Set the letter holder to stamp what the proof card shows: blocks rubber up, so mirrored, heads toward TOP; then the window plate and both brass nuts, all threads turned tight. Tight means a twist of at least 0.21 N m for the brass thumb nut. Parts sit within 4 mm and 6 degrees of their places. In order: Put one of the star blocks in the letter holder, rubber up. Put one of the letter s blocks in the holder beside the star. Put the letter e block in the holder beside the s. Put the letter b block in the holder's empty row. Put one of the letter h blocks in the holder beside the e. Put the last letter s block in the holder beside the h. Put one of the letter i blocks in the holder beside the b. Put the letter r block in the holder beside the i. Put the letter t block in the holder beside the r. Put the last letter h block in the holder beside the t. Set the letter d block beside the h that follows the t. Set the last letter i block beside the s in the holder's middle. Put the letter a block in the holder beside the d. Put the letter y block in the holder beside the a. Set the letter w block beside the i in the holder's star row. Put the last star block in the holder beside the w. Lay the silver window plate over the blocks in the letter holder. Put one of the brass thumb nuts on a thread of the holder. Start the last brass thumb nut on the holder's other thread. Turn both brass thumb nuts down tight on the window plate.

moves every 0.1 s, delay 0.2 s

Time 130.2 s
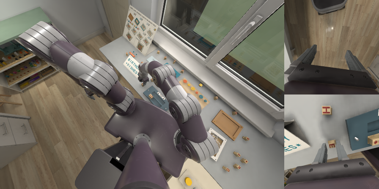C569 R503701354500600500554500416032e524594308 L416677317500600500420500439094e433553307

R501506499
hold
R500500499
R500500499500500500468
hold
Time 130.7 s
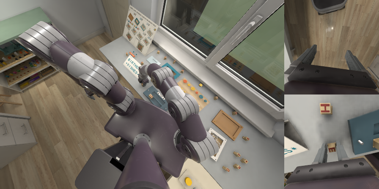C569 R503705354500600500554500416032e524599308 L416677317500600500420500439094e433553307

hold
hold
R501497499
R501487499
R501475499
R500464499
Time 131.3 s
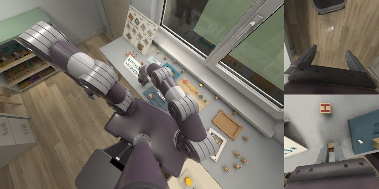C569 R503705354500600500554500416021e524599308 L416677317500600500420500439094e433553307

R500459499
R501463499
R501474499
R501486500
hold
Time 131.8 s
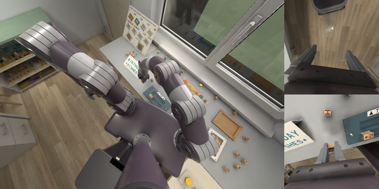C569 R503687354500600500554501416021e525585306 L416677317500600500421500439094e433553307

hold
R500499499
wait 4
R501499498
hold
R500499499
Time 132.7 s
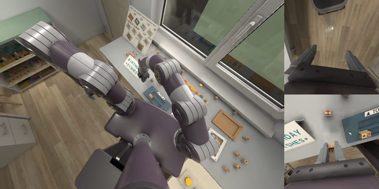C569 R503685354500600500554500416021e525583305 L416677317500600500420500439094e433553307

hold
B500501498
B499505492
B499511483
B499518473
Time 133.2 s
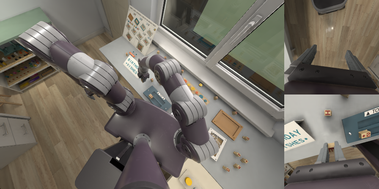C569 R502685354500600500554500416021e525583305 L415677317500600500420500439094e432553307

B498523463
B498528455
B498533448
B498538440
B497542434
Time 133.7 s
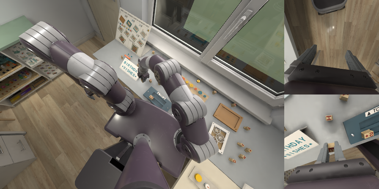C569 R502685354500600500554500416021e525583305 L415677317500600500421500439094e433553306

B497545428
B498547425
B498550420
B498552418
B498552417
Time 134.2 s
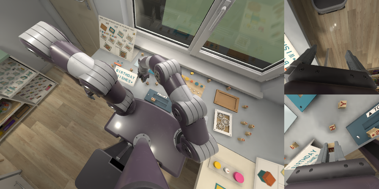C569 R503685354500600500554500416021e526583305 L415677317500600500421500439094e433553305

B498551419
B498551420
B498549423
B498547426
B498544430
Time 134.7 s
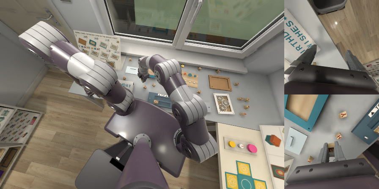C569 R503685354500600500554500416021e526583304 L416677317500600500421500439094e434553304

B498540435
B498535443
B498531450
B498527458
B498521467
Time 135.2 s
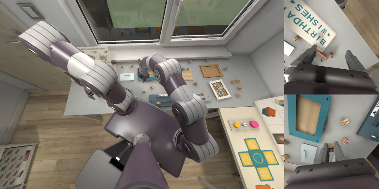C569 R503685354500600500554500416021e526583304 L416677317500600500421500439094e433552307

B499515476
B499509485
hold
hold
hold
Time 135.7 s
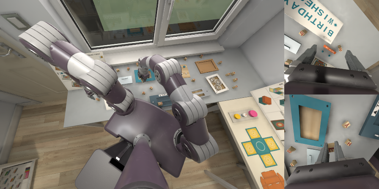C569 R503685353500600500554500416021e526583304 L416677316500600500420500439094e433552306

hold
hold
R510500489500503500500
R522499477500505500500
R533498466500507500500
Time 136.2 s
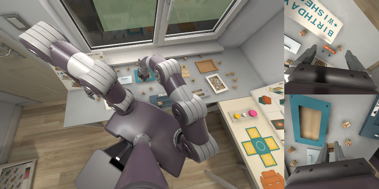C569 R503685353500600500553500415021e525583305 L416677317500600500420500439094e433553307

R540499458499509500500
R544500454499511500500
R544501454499511499500
R543504455499511499500
R543508455499510499500
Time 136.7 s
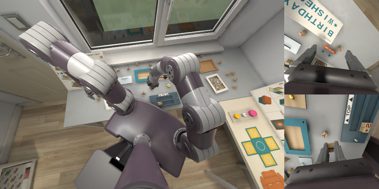C569 R522685334499600501539501408021e534569299 L415677317500600500420500439094e432553307

R542513456499510499500
R538516460499509500500
R531514468500507500500
R522510477500505499500
R511505488
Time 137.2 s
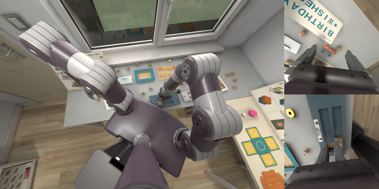C569 R543691312499600500521500402021e545565296 L415677317500600500420500439094e432553308

R504502495
hold
R501499499500501500500
hold
hold
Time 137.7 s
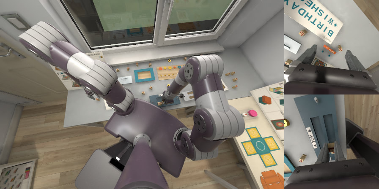C569 R547693308500600500518500402021e549566296 L415677317500600500420500439094e432553307

R500500500
hold
R501501499
R501503498
R501504498500501500500
R501505499
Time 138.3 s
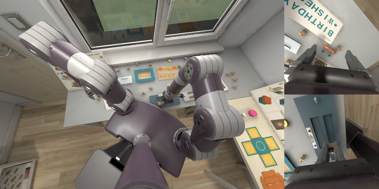C569 R547693308500600500518500402021e549567296 L415677317500600500421500439094e432553307

R501505499
R500505499
R500505499
R500505499
R500505500
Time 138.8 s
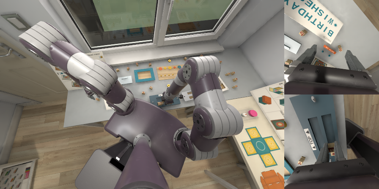C569 R547696307500600500517499401021e548569297 L415677317500600500420500439094e432553307

R500505500e499505506 Le501500500
R500505499
R500505499
R500506499
R500505499
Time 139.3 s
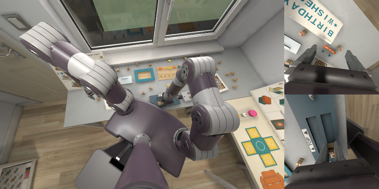C569 R547699307500600500517500401021e548572300 L415677317500600500420500439094e432553307

R500504500
R500504500
R500503499500500500511
hold
hold
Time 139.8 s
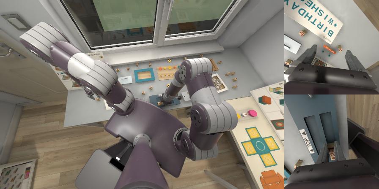C569 R547702307500600500517500401021e547575301 L415677317500600500421500439094e432553307

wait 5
R501500500
hold
hold
hold
R501483499 L504499484
R503466499501501500500e505469480 L509499473500503500494
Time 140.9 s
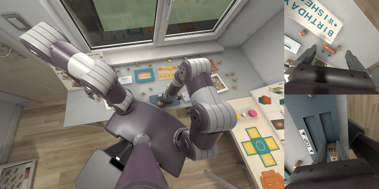C569 R547703307500600500517499401032e547576301 L415677317500600500420500439094e432553307

R515459496501507500500e515463474 L520500484500515500500
R530462492500513500500e525467474 L531502505500529500492
R548476490499521500500e537478484 L535503530500539500500e523503525
R562492488499528500500e547492491 L536504547500543500492e529506533
R568500487499531500500e529499497 L535504554500543500500e530506536
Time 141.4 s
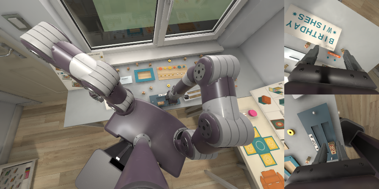C569 R553687306500600501507501400032e554561292 L423678313500600500409500458080e435552307

R568500486499531500500 L534503555501543499493
R568498484500531501500 L534504554501543499500
R568498484500532500500 L535504555501543499492
R567499478500534499500 L535503555501544499500
R564499471499537499500 L535503555501544499493
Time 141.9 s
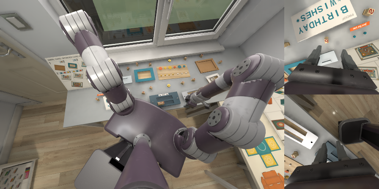C569 R590684298499600500449500414032e580558287 L442679342499600499410500543057e450554325

R559497463499540499500 L535504555501544498500
R551497453499542499500 L534504556501544498492
R538496444499543499500 L534504555502543498500
R526494437499543499500 L534503555502543499493
R513494432499540499500 L533504555501543499500
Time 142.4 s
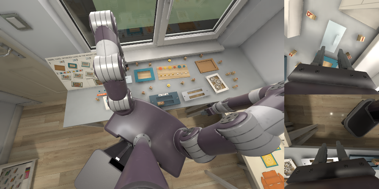C569 R619683280499600500405499468032e601559271 L460682372499600498469501595042e464561340

R502494431499538499500 L529506554501542499497
R493494431499535499500 L506516543501533499500
R487494432499533500500 L482524529501521499500
R483494431499532500500 L472524515502511499500
R482493431499531500500 L474518506
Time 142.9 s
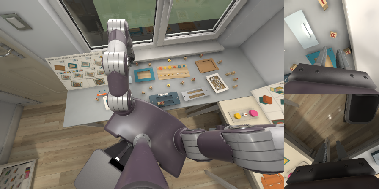C569 R622680245500600501407499536032e606555246 L470687398499600498537502593032e472575353

R483494433499530500500 L485509501
R483495436499529501500
R486496447498524501500
R489497461498518501500
R494498478499510501500
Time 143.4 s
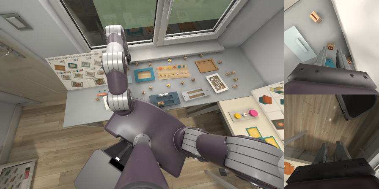C569 R616677215500600502436499577032e601552220 L463694401500600500543500590032e467583356

hold
R499500498
R499500499499500500500
hold
hold
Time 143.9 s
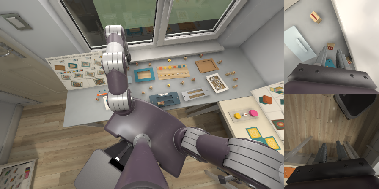C569 R613676205499600500450499586032e598552213 L463694401500600500543500590032e467583356

hold
hold
hold
R499500500
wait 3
L496504499500499500500
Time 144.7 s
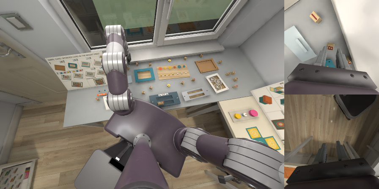C569 R613677205500600500450500586032e598552214 L463694401500600500543500590032e467583356

L493508499
L494509499500499500500
L498510499
L500513499
L500515500
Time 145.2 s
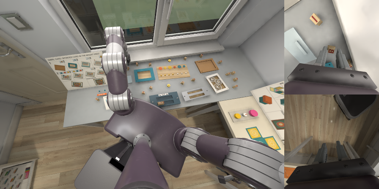C569 R613677205500600500450500586032e598552214 L461697401500600500542500591032e466586357

L500512500
L500506500
L500502499
L499500499500500500468
hold
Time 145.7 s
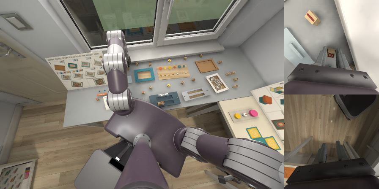C569 R613677205500600500450500586032e598552213 L461703400500600500542500591032e466591358

L500499500
hold
L500496500
L499482499
L501466498
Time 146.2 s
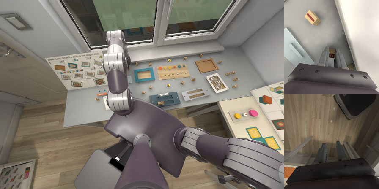C569 R613677205500600500450500586032e598552213 L461703400500600500542500591021e465591358

L508455493500499500500
L518454485499497500500
L534468473499494499500
L548487462499492499500
L554496457499491500500
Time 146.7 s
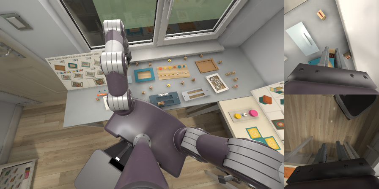C569 R613677205500600500450500586032e598552214 L466684397499600501539499592021e468576353

L555499456499491500500
L555499456499491499500
L555499456499490499500
L555500456499490499500
L554500456499491499500
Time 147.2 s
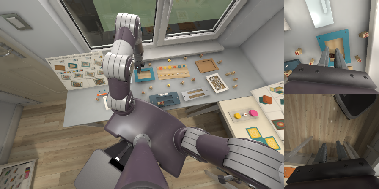C569 R613677205500600500450500586032e598552214 L495683375499600501523499597021e485565343

L554500456499491499500
L554500456499491499500
L554500456499491499500
L555500457499491498500
L555502457499490498500
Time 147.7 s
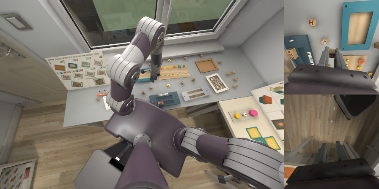C569 R612677205500600500450500586032e597552214 L524683352499600501506499600021e506562331

L553506457499490499500
L552512458499491499500
L549516460499492499500
L539515468499494499500
L528512477499495498500
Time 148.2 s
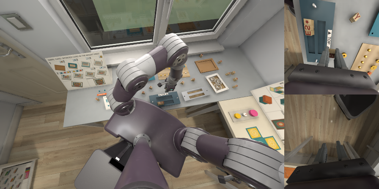C569 R612677205500600500450500586032e597552214 L553687330499600501489499599021e524566316

L514507488
L504502496500499499500
hold
hold
hold
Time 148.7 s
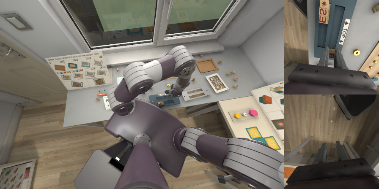C569 R612677205500600500450500586032e597551214 L563691322500600500483500598021e533572310

hold
L499499500
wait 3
L498500500
L496502501
L496503502
L497504501
L499505500
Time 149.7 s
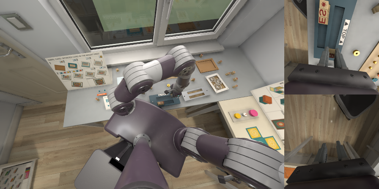C569 R612677205499600500450500586032e597552214 L563691322500600500483500599021e533572310

L499505500
L499505500
L499505500
L499506500
L499505500
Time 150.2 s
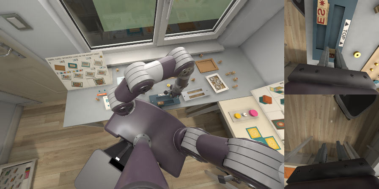C569 R612677205499600500450500586032e597552214 L562694322500600500483500598021e533575310

L499505500
L499505500
L500505500
L500505500
L501505500
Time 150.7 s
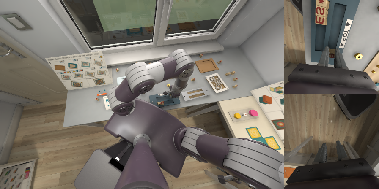C569 R612677205499600500450500586032e597552214 L562698322500600500483500598021e534577311

L500504500
L500503500500500500511
L499502500
hold
hold
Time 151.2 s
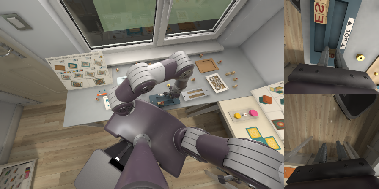C569 R612677205499600500450500586032e597552214 L563700322500600500483500598022e536580311

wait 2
L499482501
L498465503500501500500
L489459513500505500500
L478463525500511500500
L467477539499517500500
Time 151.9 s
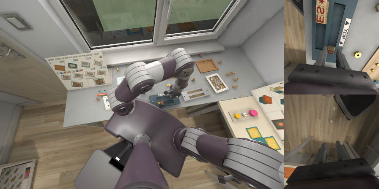C569 R612677205499600500450500586032e597552214 L562693323500600500483500599032e533574310

L458492549499521501497
L455499554500522501500
L455499555501523500500
L454499554501523500500
L453500554501523501500
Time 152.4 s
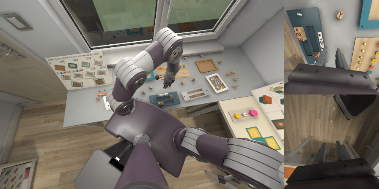C569 R612677205499600500450500586032e597552214 L545683343500600499514501599029e519565323

L454500554501523501500
L454500554501523501496
L454500554501523500500
L454500555501523500500
L454503555501523501500
